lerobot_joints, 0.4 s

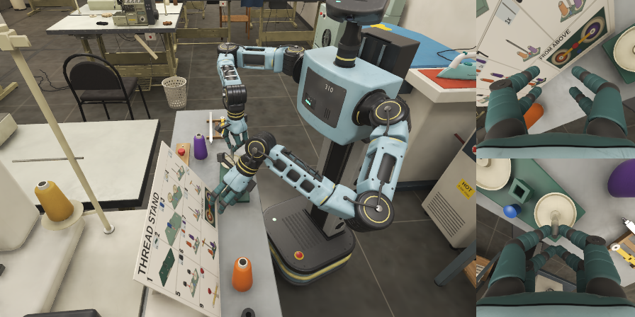R joints 88 47 -93 123 86 -87 150, 379 -128 98, 0 0 -100, 28 -96 0, 7, tips 18 -12 130, 19 11 131, -19 5 130, -19 -5 130. L joints 54 40 -52 111 48 -90 83, 542 141 131, 47 -10 -88, -79 -49 -36, 46, tips 19 31 131, 19 -31 131, -19 -31 131, -19 31 131. Torso joints 618. Base. Camera 725 631 754, -32 -68 -66, -91 42 1
{"right_j1.pos": 88.0, "right_j2.pos": 46.9, "right_j3.pos": -93.2, "right_j4.pos": 123.3, "right_j5.pos": 86.3, "right_j6.pos": -86.9, "right_j7.pos": 150.3, "right_grip.pos": 6, "right_thumb_x.pos": 18.3, "right_thumb_y.pos": -12.4, "right_thumb_z.pos": 130.5, "right_index_x.pos": 18.6, "right_index_y.pos": 10.7, "right_index_z.pos": 131.1, "right_middle_x.pos": -18.6, "right_middle_y.pos": 5.4, "right_middle_z.pos": 130.0, "right_ring_x.pos": -18.6, "right_ring_y.pos": -5.3, "right_ring_z.pos": 129.9, "left_j1.pos": 54.4, "left_j2.pos": 39.7, "left_j3.pos": -52.5, "left_j4.pos": 111.1, "left_j5.pos": 47.9, "left_j6.pos": -90.0, "left_j7.pos": 83.0, "left_grip.pos": 41, "left_thumb_x.pos": 18.9, "left_thumb_y.pos": 31.1, "left_thumb_z.pos": 131.2, "left_index_x.pos": 18.6, "left_index_y.pos": -31.0, "left_index_z.pos": 131.2, "left_middle_x.pos": -18.6, "left_middle_y.pos": -31.1, "left_middle_z.pos": 131.1, "left_ring_x.pos": -18.6, "left_ring_y.pos": 30.9, "left_ring_z.pos": 131.0, "t1.pos": 618.5, "forward.pos": 0.0, "left.pos": 0.0, "turn_left.pos": 0.0}

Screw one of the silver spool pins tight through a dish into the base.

{"right_j1.pos": 88.1, "right_j2.pos": 47.0, "right_j3.pos": -93.1, "right_j4.pos": 123.4, "right_j5.pos": 86.4, "right_j6.pos": -86.9, "right_j7.pos": 150.2, "right_grip.pos": 17, "right_thumb_x.pos": 18.4, "right_thumb_y.pos": -19.6, "right_thumb_z.pos": 130.9, "right_index_x.pos": 18.6, "right_index_y.pos": 17.7, "right_index_z.pos": 131.1, "right_middle_x.pos": -18.6, "right_middle_y.pos": 14.0, "right_middle_z.pos": 130.3, "right_ring_x.pos": -18.6, "right_ring_y.pos": -13.8, "right_ring_z.pos": 130.3, "left_j1.pos": 54.4, "left_j2.pos": 39.7, "left_j3.pos": -52.5, "left_j4.pos": 111.2, "left_j5.pos": 47.9, "left_j6.pos": -90.0, "left_j7.pos": 83.0, "left_grip.pos": 41, "left_thumb_x.pos": 18.9, "left_thumb_y.pos": 31.3, "left_thumb_z.pos": 131.2, "left_index_x.pos": 18.6, "left_index_y.pos": -30.7, "left_index_z.pos": 130.8, "left_middle_x.pos": -18.6, "left_middle_y.pos": -30.6, "left_middle_z.pos": 131.0, "left_ring_x.pos": -18.6, "left_ring_y.pos": 30.8, "left_ring_z.pos": 131.1, "t1.pos": 618.5, "forward.pos": -0.1, "left.pos": 0.0, "turn_left.pos": 0.0}
